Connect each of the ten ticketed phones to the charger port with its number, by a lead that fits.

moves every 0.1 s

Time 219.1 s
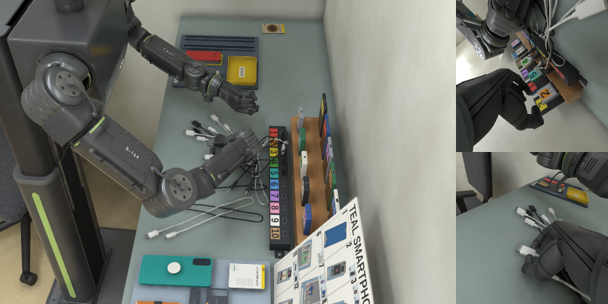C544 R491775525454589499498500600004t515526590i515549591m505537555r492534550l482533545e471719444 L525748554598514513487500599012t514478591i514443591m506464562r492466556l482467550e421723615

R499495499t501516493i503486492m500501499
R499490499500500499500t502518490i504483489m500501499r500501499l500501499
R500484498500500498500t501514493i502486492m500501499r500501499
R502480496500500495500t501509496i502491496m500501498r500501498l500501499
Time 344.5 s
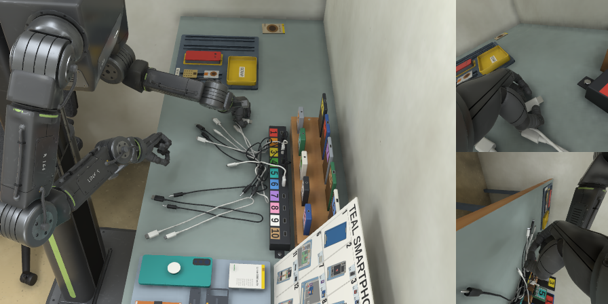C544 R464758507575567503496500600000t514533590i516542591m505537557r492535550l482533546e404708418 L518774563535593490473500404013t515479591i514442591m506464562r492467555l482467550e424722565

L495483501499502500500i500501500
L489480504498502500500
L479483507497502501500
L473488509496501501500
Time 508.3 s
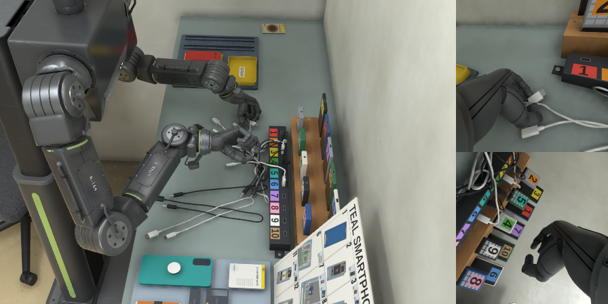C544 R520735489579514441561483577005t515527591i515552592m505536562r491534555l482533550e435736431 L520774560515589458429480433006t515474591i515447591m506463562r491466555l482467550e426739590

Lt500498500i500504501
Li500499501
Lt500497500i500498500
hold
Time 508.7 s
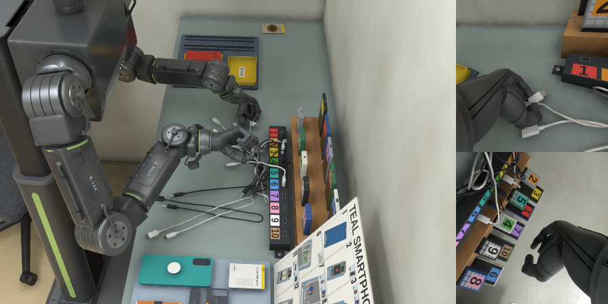C544 R520735489579514441561483577005t515527591i515552592m505536562r491534555l482533550e435736431 L520774560515589458429480433005t515473591i515447592m506464562r491466555l482467550e426739590

Lt500496499
Lt500496499
hold
Lt500496499
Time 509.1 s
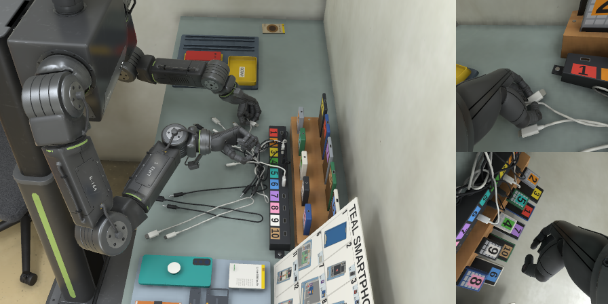C544 R520735489579514441561483577005t515527591i515552592m505536562r491534555l482533550e435736431 L520774559515589458429480433004t515472591i515446591m506464562r491466555l482467550e426739590

Lt500500499i500501500
Lt500497498i500504499m500500499r500500499l501500499
Lt500496497m500500497r500500497l501500498
hold
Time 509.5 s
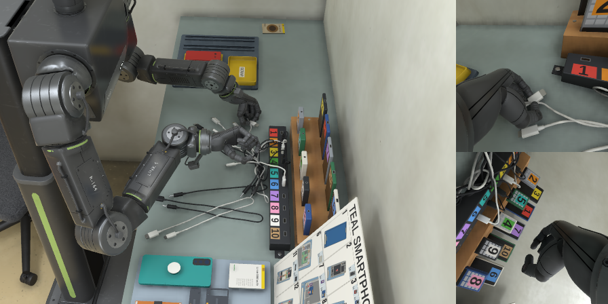C544 R520735489579514441561483577005t515527591i515552592m505536562r491534555l482533550e436736431 L520774560515589458429480433004t515472591i515448591m506463560r491466554l482467549e426739590

Lm500500497l501500498
Lm500500497r500500498l501500498
Lr500500498
Lm500500497r500500498l500500498
Li501504499r500500498l500500498
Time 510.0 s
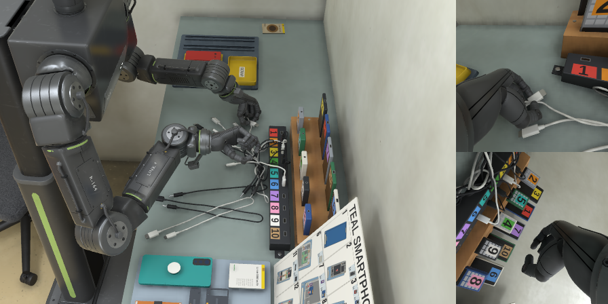C544 R520735489579514441561483577005t515527591i515552592m505536562r491534555l482533550e435736431 L520774560515589458429480433003t515471590i515448591m506463557r492467551l483467546e426739590

L500500499500502500500m500500498
L501500499500506500500m500499498r500499498l500499499
L502500499500511500500l500499499
L503499500500516500500
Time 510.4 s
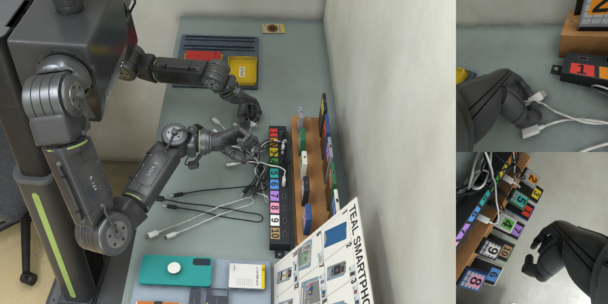C544 R520735489579514441561483577005t515527591i515552592m505536562r491534555l482533550e435736431 L520774559513590457425480437004t515472590i515448591m506462554r492466549l482466545e426739591

L503499500500519500500r500499499l500499499
L504500500500521500500
L503500499500521500500r500499500
L503500499500521500500m500500501e514486525
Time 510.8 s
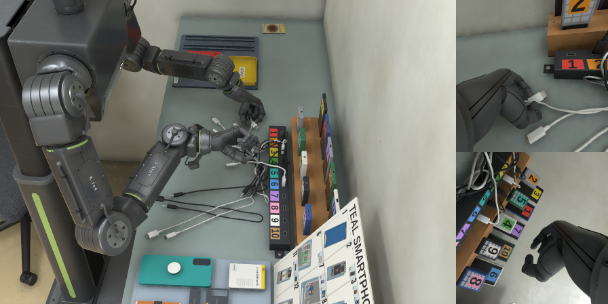C544 R520735489579514441561483577005t515527591i515552592m505536562r491534555l482533550e435736431 L521774559504590456414480452004t515472590i515448591m506462554r492465548l482465544e430735599

L503499499500518500500
L503499500500515500500
L502499500499511500500t500497499i500503499l500500501
Lt500501499i500499499m500501503r500500502l501501502
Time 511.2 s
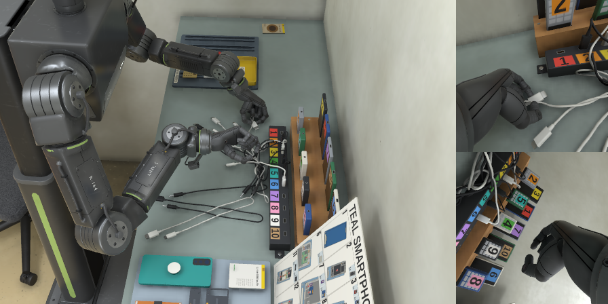C544 R520735489579514441561483577005t515527591i515552592m505536562r491534555l482533550e435736431 L522774559495590456407480470004t515472590i515448592m506462555r492465549l482465544e434732605

Lt499505501i499496500m500501506r500501506l500501502
Lt499507500i499495500m500501507l500501505
Lt499506501i499495501m499500506l500501504
Lm499500504r500500502
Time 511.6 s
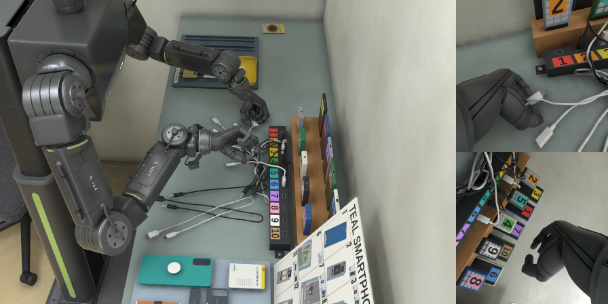C544 R520735489579514441561483577005t515527591i515552592m505536562r491534555l482533550e435736431 L522774559493589456405480474011t514478590i514444591m506464561r492466554l482467548e434731605

hold
Li500498501
Ll500500501
Li499498501m500499501
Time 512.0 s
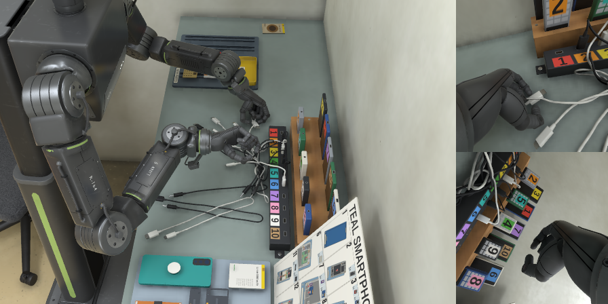C544 R520735489579514441561483577005t515527591i515552592m505536562r491534555l482533550e435736431 L522774559493589456406480474012t514479591i515443591m505464563r492466555l482467550e434731605

hold
Li499497501m500499500
hold
hold
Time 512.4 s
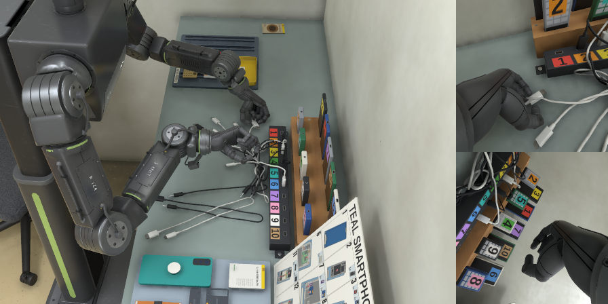C544 R520735489579514441561483577005t515527591i515552592m505536562r491534555l482533550e435736431 L522774559493589456405480474013t514479591i514443591m505463563r492466555l482467550e434731605

L500501500500497500500t500498499i500501499m500500499
L500501500500495501500t501495499i501504499m500500497r500500498l501500498
L500501500500492501500i501504499
L500501500500492502500t500497499m500500497r500500497
